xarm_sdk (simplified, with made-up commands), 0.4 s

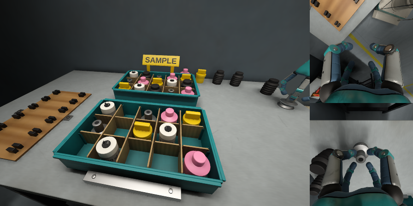R 280 -654 54, -2 0 -100, -22 97 1, 37, tips 0 -24 123, 26 0 123, 0 26 123, -26 0 124. L 390 365 199, 1 0 -100, -50 -87 0, 56, tips 0 35 123, 35 0 123, 0 -34 123, -35 0 123. Base. Head -23 37. Camera 156 -34 282, 74 -31 -60, -39 -92 0
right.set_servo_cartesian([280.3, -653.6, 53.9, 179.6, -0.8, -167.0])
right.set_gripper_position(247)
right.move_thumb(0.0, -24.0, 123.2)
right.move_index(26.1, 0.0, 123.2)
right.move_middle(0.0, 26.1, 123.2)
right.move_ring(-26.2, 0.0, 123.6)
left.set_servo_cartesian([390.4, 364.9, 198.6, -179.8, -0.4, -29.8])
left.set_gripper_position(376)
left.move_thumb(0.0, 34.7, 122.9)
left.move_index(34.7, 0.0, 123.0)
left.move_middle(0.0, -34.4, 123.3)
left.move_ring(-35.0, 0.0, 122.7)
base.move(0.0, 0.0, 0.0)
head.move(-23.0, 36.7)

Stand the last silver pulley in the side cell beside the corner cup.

right.set_servo_cartesian([282.1, -653.6, 52.7, 179.7, -0.6, -167.0])
right.set_gripper_position(37)
right.move_thumb(0.0, -8.8, 119.5)
right.move_index(7.5, 0.0, 118.5)
right.move_middle(0.0, 7.4, 118.5)
right.move_ring(-6.0, 0.0, 117.9)
left.set_servo_cartesian([390.8, 365.1, 198.1, -179.9, -0.3, -29.8])
left.move_thumb(0.0, 34.5, 122.8)
left.move_index(34.3, 0.0, 122.9)
left.move_middle(0.0, -34.5, 123.2)
left.move_ring(-35.1, 0.0, 122.6)
base.move(-0.2, 0.0, 0.0)
